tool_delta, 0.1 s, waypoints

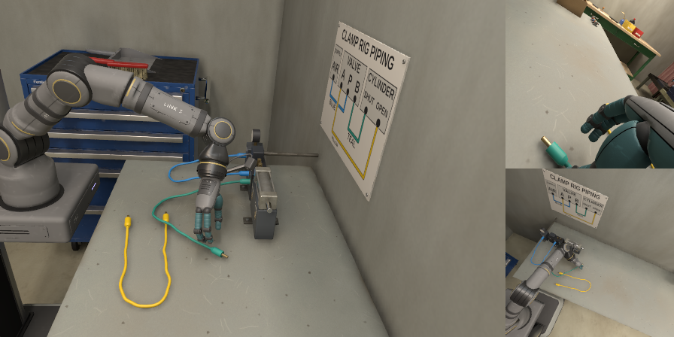R -43 517 641, 17 98 -13, -37 -6 -93, 40, tips 13 13 105, 20 65 106, 5 65 105. Base. Camera 571, 4 48 87, 100 -9 0

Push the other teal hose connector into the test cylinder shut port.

R500500502500500500501t500500500i500500500m500500500 B500501500
